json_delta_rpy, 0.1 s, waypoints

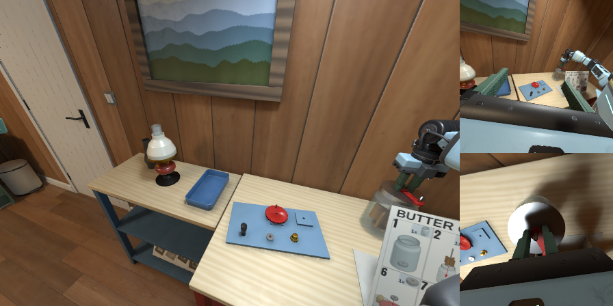R 394 -715 1051, 1 -1 -100, -52 -85 0, 25. L 367 202 1365, 45 -88 -14, -89 -46 2, 110. Base. Camera 123 -23 1450, 83 -23 -50, -27 -96 0

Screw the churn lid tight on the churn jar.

{"right": {"position": {"x": -0.1, "y": -0.5, "z": -3.6}, "rotation": {"roll": 1.0, "pitch": 0.0, "yaw": -26.5}, "grip": 0.00}, "left": {"position": {"x": 0.0, "y": -0.6, "z": 0.1}, "rotation": {"roll": -0.2, "pitch": -0.8, "yaw": 0.1}}, "base": {"forward": 0.3, "left": 0.0, "turn_left": 0.0}}
